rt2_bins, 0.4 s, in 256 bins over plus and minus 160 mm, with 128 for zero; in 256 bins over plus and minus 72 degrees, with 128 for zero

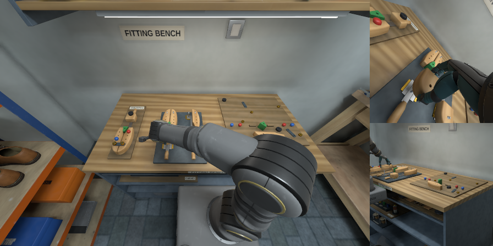R 375 252 102, 0 -1 -100, 100 -1 0, 56, tips 13 5 105, 18 74 106, 3 74 105. Base. Head 0 49. Camera 17 159 622, 65 0 -76, 0 -100 0

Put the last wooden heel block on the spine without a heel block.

0 129 129 121 128 128 124 123 128 128 128 128 128 128 128 128 128 128 128 128 128 128
